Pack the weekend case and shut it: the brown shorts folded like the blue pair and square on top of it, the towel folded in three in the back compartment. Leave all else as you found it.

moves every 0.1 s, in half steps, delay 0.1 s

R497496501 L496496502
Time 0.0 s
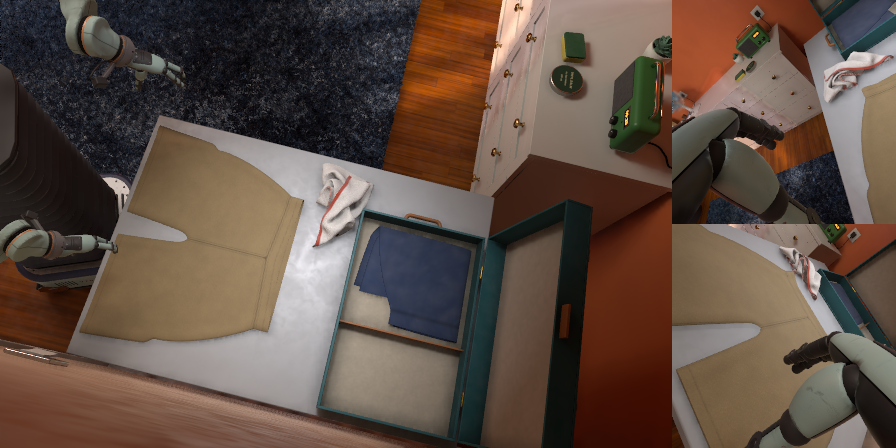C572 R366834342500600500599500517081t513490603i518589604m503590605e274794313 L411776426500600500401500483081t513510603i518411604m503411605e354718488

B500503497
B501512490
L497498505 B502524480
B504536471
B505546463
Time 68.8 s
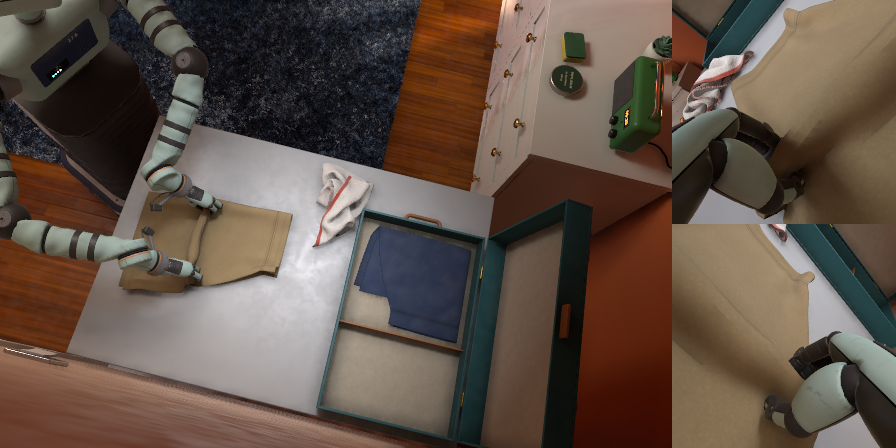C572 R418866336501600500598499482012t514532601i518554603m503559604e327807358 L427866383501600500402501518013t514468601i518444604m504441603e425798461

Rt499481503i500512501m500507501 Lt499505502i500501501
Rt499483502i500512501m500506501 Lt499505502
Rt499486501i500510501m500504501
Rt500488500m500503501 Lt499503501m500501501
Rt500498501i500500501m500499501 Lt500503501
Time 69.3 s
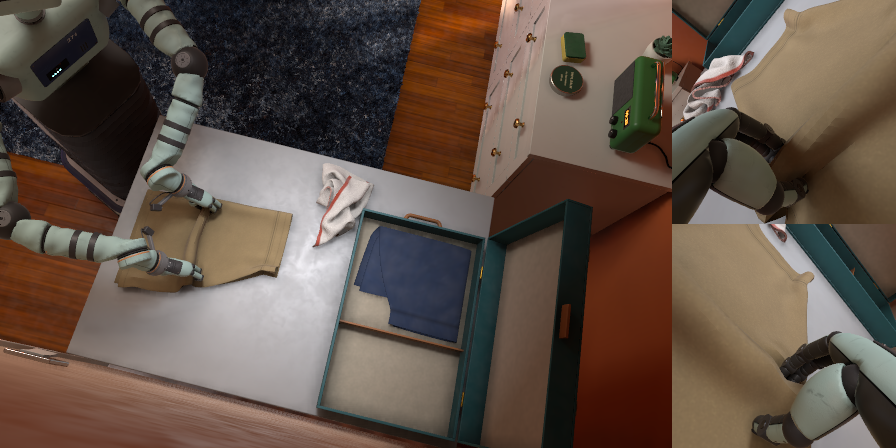C572 R418866336501600500598499482040t512514604i518565605m503566605e327807358 L427866383501600500402501518017t513473603i518444605m504442604e425798461

Rt501508500i500497500m500499500 Lt500505501i500499501m500499501
Rt501521497i500490498m500495499 Lt499508501i500496500m500496500
Rt503532492i500483496m500491498 Lt499510501i500494500m500495500
Rt503532489i500481495m500490498 Lt499510501i500493500m500495500
Rt502518494i500488498m500492499 Lt500509501i500493501m500495501
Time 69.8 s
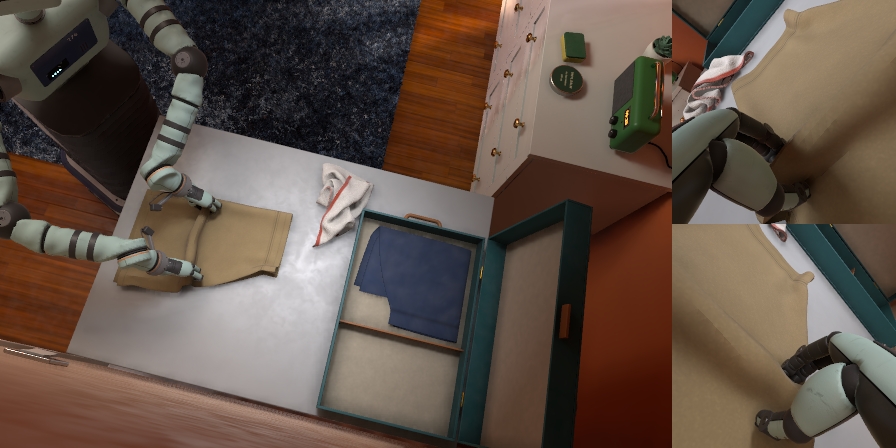C572 R418866336501600500598499482022t513525603i518558604m503563604e327807358 L427866383501600500402501519023t513477604i518442605m504441605e425798461

R499506506t500505499i500495499m500495500 Lt500509501i500494501
Rt500500501i499498500m500497500 L501506505m500497501
R499508506t500499501m500497500 Lt500502500i501500500m500501500
Rt500497501i500500501m500498500 L501508505t500493499i500503500
Rt500491502i500504501m500499501 Lt501485497i500509498m500504499
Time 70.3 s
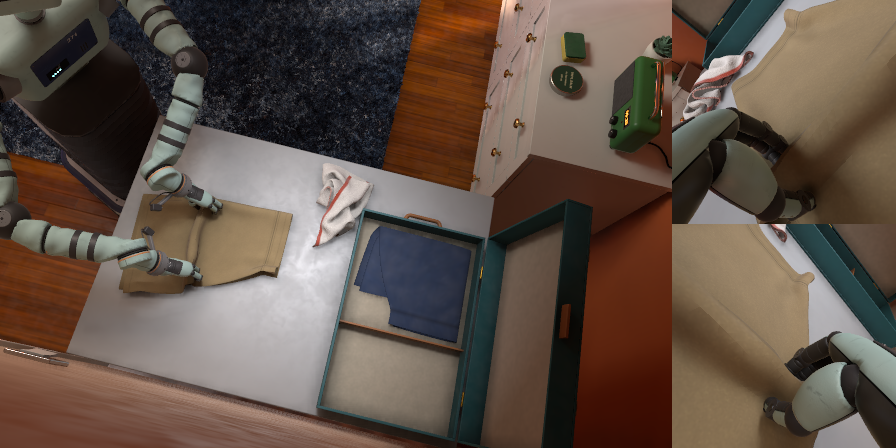C572 R418866336501600500598499482012t513532602i517554604m503559604e328807358 L427866383500600501402500519034t513484605i518438605m504437605e425798461

Rt500488502i500506501m500501501 Lt502476494i499514497m500507498
Rt499488502i500507501 Lt502477493i500514496m500507498
Rt499489502i500506501 Lt501488496i500508498
Rt499490501i500506501 Lt500498500i500504500m500501501
Lt500502501i500502500m500500501
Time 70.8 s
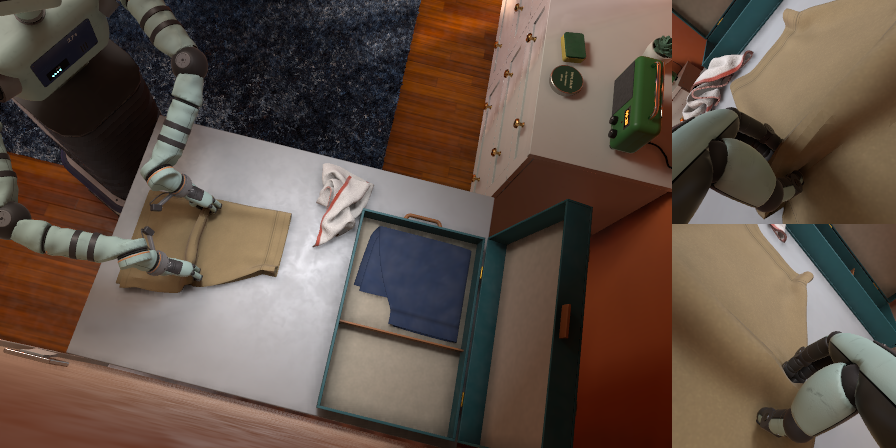C572 R418866336501600500598499482025t513521604i517558605m503560605e328807358 L427866383501600501402500519009t514466601i518446604m504444603e425798461

R497508505t500492501i501505501 L500506504t499503501i500501500
Rm500500501 L501508505t499503502m500500501
Rt500500501i500500501m500498501 Li500500501
Rt500507499i500497499m500498499 Lt499504501i500499501m500499501
R499508506t501520495i499488497m500494498 Lt499507501i500498501
Rt503531489i499481494m500490496 L499508506t499509502i500497501
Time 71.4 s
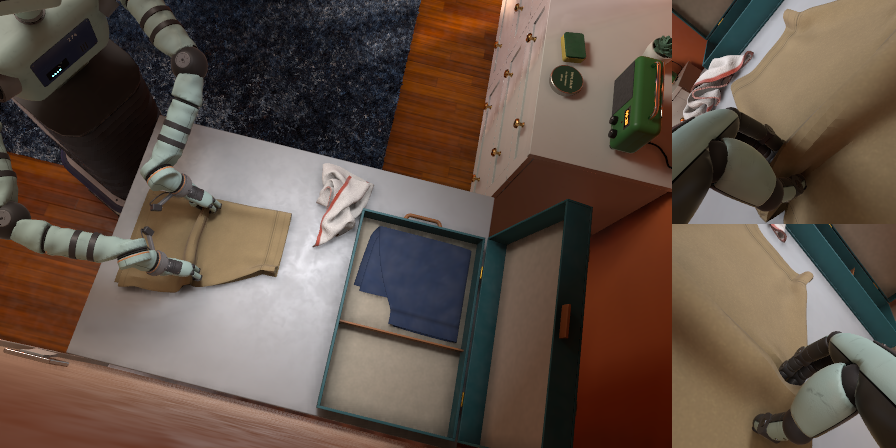C572 R418866336501600500598499482030t513517605i518559605m503560605e328807358 L427866383501600500402501519012t513470603i518447605m504444604e425798461

Rt503529489i499482494m500490497 L499506506t499505502i500499501m500501501
Ri500486495m500490498 Lt500498500i500501500
R499506506t503520491i500486495m500491498 Lt501490497i500506498m500503499
R499508506m501490498 Lt501486495i500509497m500505498
Rt502517493i499488496m501491498 L501506505t501491498i500506499m500503499
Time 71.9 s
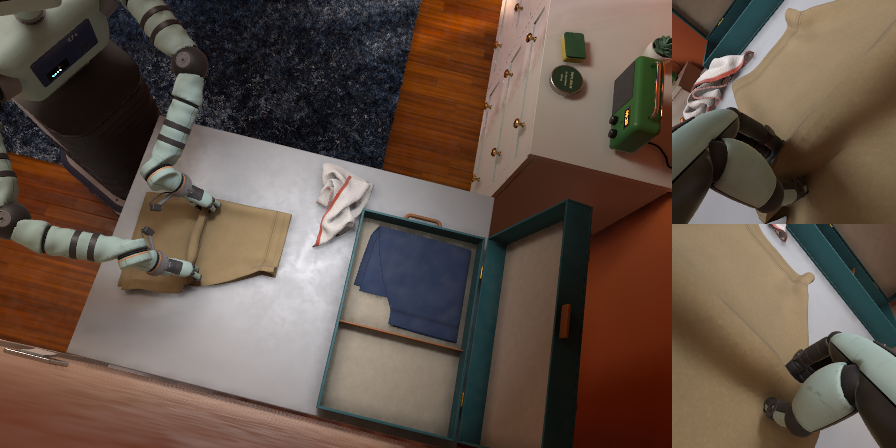C572 R418866336501600500598499482008t513532602i518550604m503555604e328807358 L427866383501600500402500518013t513472604i517447605m504445605e425798461

Rt501512496i499491497m500493498 Lt500496499i500504499m500501500
Rt501513496i499490497m500493498 L501506505t500494498i500505499m500501500
R496508507t502517493i500488495m500491497 Lt501484493i499511496m500505498
Rt503521491i500485494m501490497 Lt503477489i499516494m500508497
Rt503524489i499483493m501488496 L500508504t503476488i499517493m500508497
Rt503524488 Lt503476488
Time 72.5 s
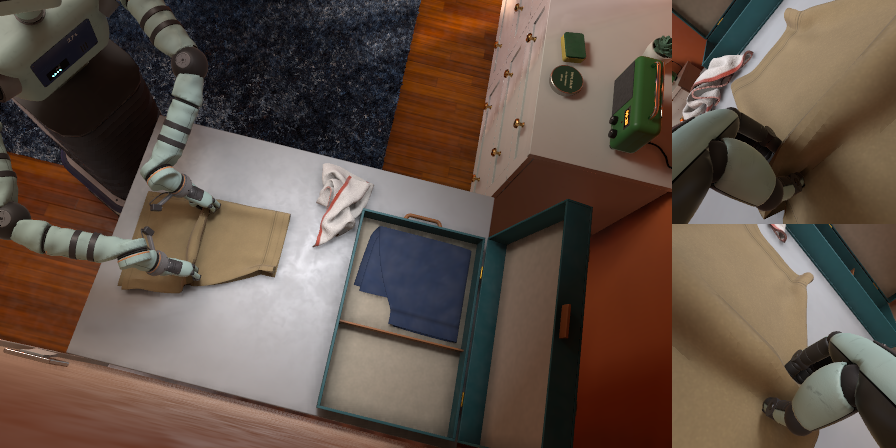C572 R418866336501600500598499482007t514532603i518550604m504554605e327807358 L427866383500600501402500519005t513467602i517450604m503449604e425798461

Rt503525487i499482492 Lt503476488i500517493m500507497
Rm500488495
Lt503475487m501508497
Ri501482492 L501508505i495516493
R499508506 Lm500508497
